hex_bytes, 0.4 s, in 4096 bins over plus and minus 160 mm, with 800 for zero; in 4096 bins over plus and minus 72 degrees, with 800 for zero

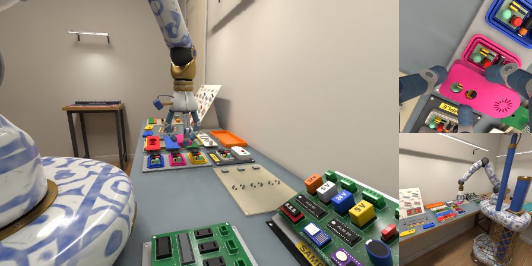R -46 168 553, 0 100 0, -24 0 97, 46, tips 0 -30 146, 27 16 146, -28 16 146. Base. Camera 265, 0 26 97, 100 -2 0

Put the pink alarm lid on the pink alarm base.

81C83D940800800800C888008008007FF8108007FF811803800800800
